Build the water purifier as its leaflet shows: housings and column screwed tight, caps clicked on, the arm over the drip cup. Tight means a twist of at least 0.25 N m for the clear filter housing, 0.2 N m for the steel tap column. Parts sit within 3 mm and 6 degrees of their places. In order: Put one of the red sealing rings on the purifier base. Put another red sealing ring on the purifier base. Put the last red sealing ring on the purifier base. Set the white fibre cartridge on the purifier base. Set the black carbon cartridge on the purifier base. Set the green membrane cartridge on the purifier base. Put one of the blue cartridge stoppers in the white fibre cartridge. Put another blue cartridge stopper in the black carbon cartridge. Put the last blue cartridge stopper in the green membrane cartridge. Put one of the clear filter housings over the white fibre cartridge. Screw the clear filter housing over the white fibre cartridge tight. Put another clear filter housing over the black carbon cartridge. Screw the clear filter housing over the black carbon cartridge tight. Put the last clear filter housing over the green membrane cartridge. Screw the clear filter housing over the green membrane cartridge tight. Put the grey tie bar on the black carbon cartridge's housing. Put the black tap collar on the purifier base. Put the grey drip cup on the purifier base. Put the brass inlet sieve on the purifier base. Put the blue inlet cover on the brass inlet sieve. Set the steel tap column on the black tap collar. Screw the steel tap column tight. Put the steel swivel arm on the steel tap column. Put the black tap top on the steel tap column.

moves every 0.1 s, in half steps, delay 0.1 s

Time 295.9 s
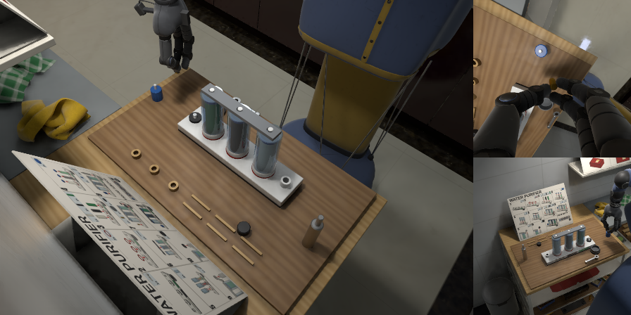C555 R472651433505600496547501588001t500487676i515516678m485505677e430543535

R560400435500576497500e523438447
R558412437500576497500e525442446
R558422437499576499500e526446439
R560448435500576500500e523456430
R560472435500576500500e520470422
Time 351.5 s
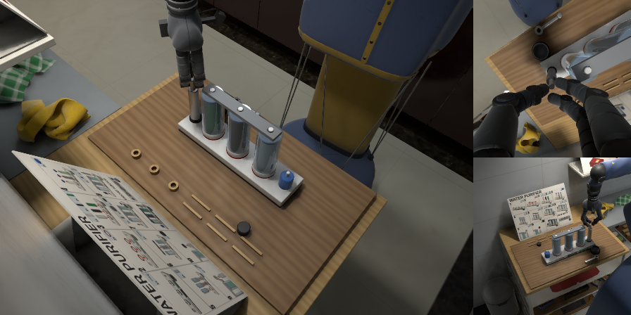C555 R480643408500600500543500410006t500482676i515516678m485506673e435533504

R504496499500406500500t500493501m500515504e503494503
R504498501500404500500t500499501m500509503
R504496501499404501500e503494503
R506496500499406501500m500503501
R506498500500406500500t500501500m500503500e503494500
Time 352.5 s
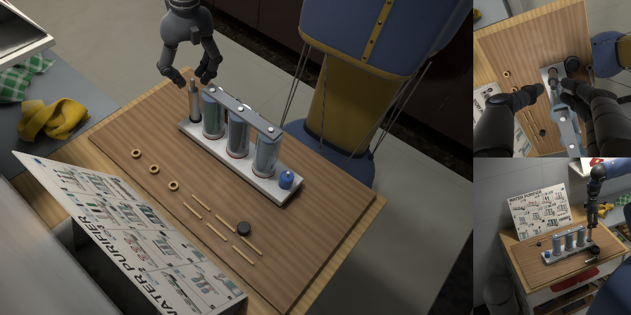C555 R481643408500600500579500562029t500473677i515525678m485526678e437528504

R503506500499406501500
R503512500499424501500e500502497
R501520501500460500500
R503526500
R503530500
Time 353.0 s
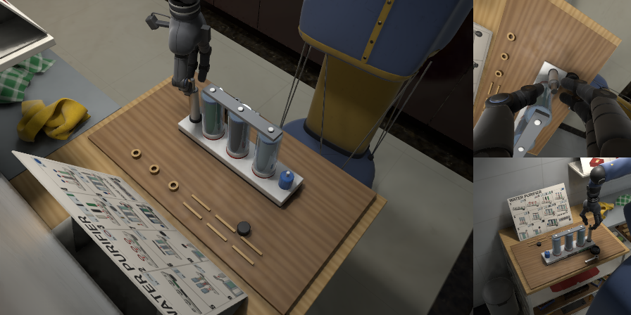C555 R480647408501600500528500596029t500474677i515525678m485525678e437529503

R503526500t500505500i500495500m500496500
R504516501
R504508501t500505500m500496500
Rt500505500i500495500m500496500
Rt500505500i500501500m500496500
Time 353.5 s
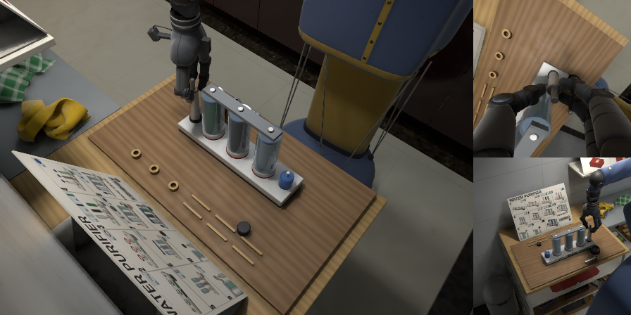C555 R480653408501600500528500596020t500479677i515521678m485522678e436532501

Rt500501500i500501500m500496500
Rt500499500m500496500
R503498500499506501500t500505498i500496499m500498499
R501498501499516501500t500514495i500489497m500492497
R501498501500524500500t500519492i500485495m500487495
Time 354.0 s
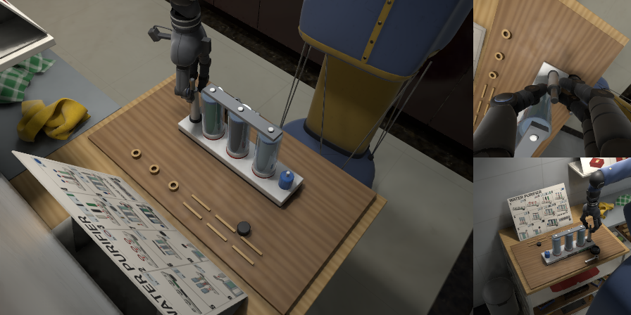C555 R480653408500600499531501595016t500481677i515521678m485519678e436532502

R501496501501526501500e499500501
R501496501501528501500t500518492i500486495m500487495
R501496501500528500500t500519492i500485495m500486495
R501496501500528500500t500521490i500483494m500484494
R503496503500528500500t500524489i500482493m500483493
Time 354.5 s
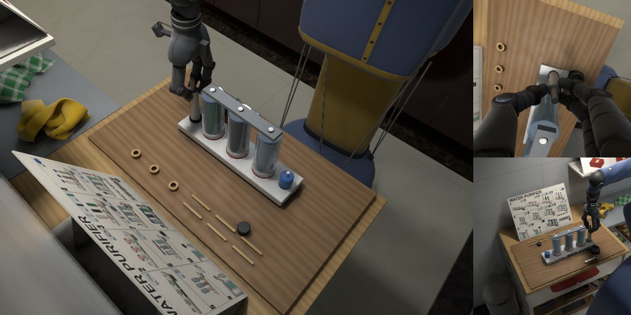C555 R480653408500600500554500584013t500482676i515519678m485517677e435533502

R503496503500528500500e497504503
R501496501500526500500
R503496503500524500500
R503496503500518500500
R503496503500512500500
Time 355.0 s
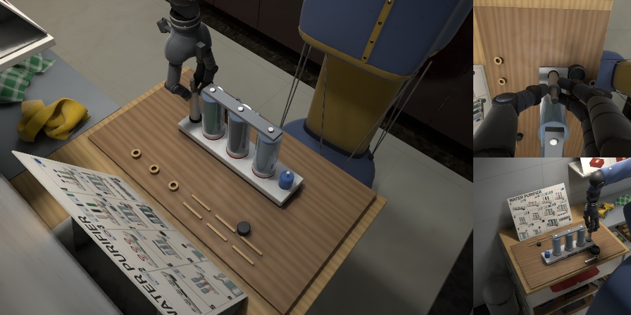C555 R480653408500600500572500570012t500483676i515518678m485517677e435533502

R504496501500510500500
R503498500500496500500
hold
hold
hold
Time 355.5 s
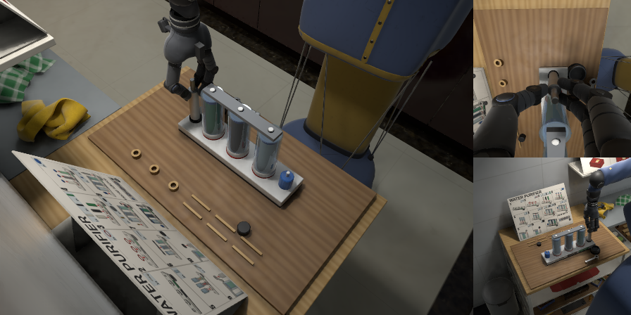C555 R480653408501600500572500569014t500482676i515519678m485517677e435533502

hold
Rt500512495i500491497m500492497
Rt500499500i500499500m500499500
Rt500498500i500501500m500501500
Rt500497500i500503500m500503500
Rt500497500i500504500m500504500
R503496500t500494500i500506500m500506500
Ri500506500m500506500
Ri500502500m500504500
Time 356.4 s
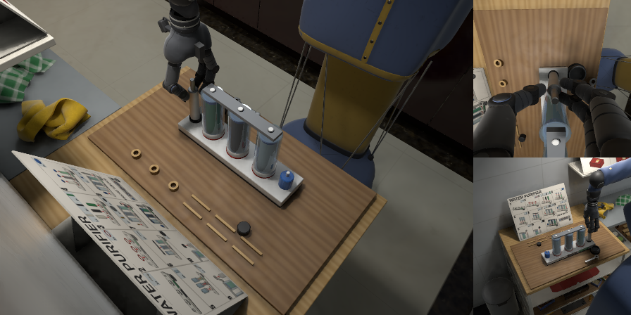C555 R480653408501600500572500569027t500475677i515525678m485523678e435533502

hold
hold
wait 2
R503490500
R504478501
R506450503
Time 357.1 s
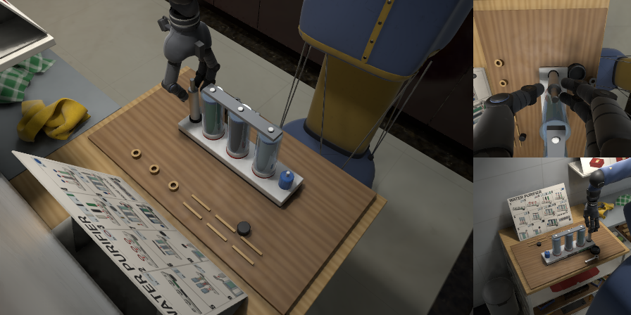C555 R480651408500600500572500569029t500474677i515525678m485525678e435533502

R513426504t500504500i500496500m500497500e516464521
R533418512500498500500t500503499i500498500m500498500e522456521
R557430522501494501500t500512496i500491497m500492498e520462517
R580478533501492501500t500502500i500499500m500499500e511484500
R597532541500490500500t500509497i500493498m500493498e504504476
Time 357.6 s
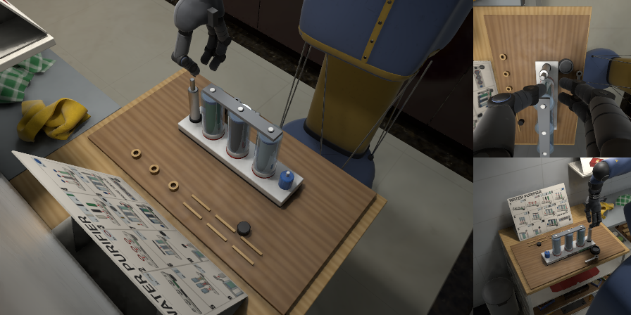C555 R491635413500600499570501571015t500482674i515519676m485520677e440523506

R604578542501490499500t500496502i500502501m500501501e494520452
R601602542501490499500i500501501m500501501e490536429
R581612534501492499500e486552422
R560610524500494497500t500497501e485562427
R536602515500496497500e481566440
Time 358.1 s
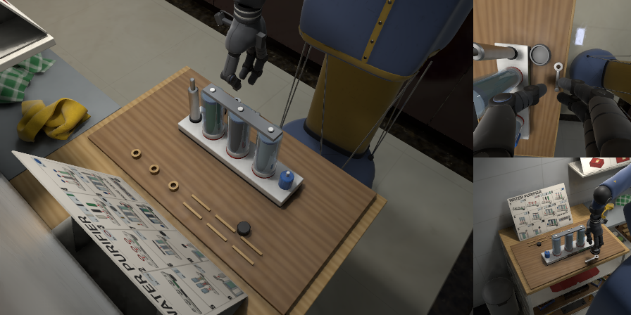C555 R513662423499600500564500577020t500478676i515521678m485521678e439531486

R514586508e481564456
R506556503
R503526503
R503508503
R504502501
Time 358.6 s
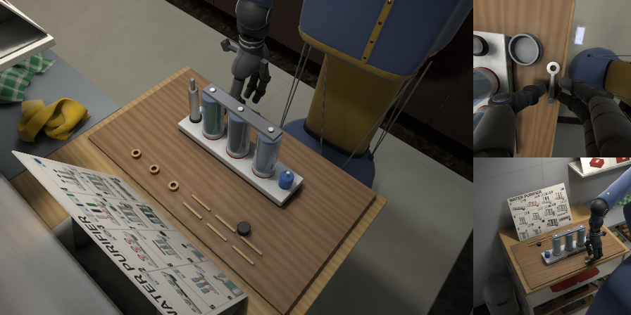C555 R515675424500600500564500577020t500478676i515521678m485521678e437541479

hold
hold
hold
R500508500
R500520500499498501500
R500526500
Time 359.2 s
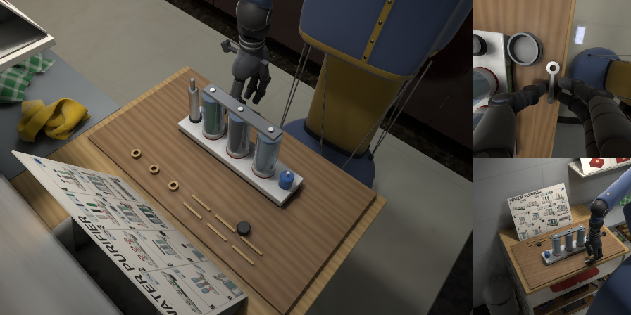C555 R515677424500600500563500577020t500478676i515521678m485521678e436543478

R501524501t500504500i500496500m500497500
R503516500m500496500
R503510500t500505500i500495500m500496500
Rt500504500i500495500m500496500
Rt500504500i500495500m500496500
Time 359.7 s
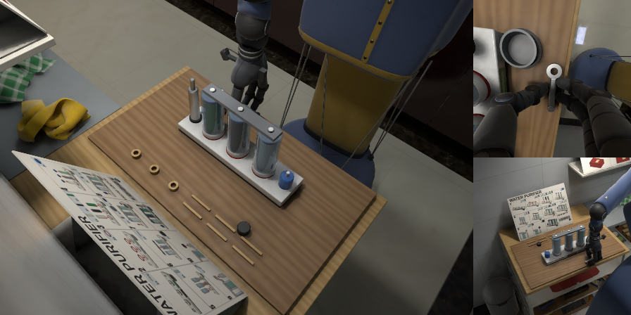C555 R515682423500600500563500578012t500482676i515517678m485517678e435546476

Rt500504500i500495500m500496500
Rt500499500i500501500m500495500
Rt500508497i500494498m500495498
Rt500517492i500487494m500488495
Rt500525488i500481492m500484492
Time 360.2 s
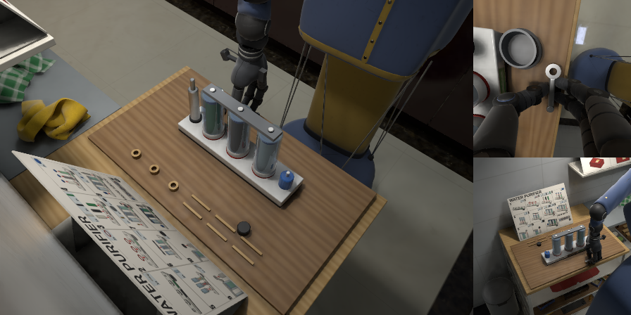C555 R515682423500600500563501578007t500484676i515514678m485514678e435546476

Rt500523489
Ri500481492m500483492
R503488500
R501472501500498500500e502484518
R493440499500486500500e505456544
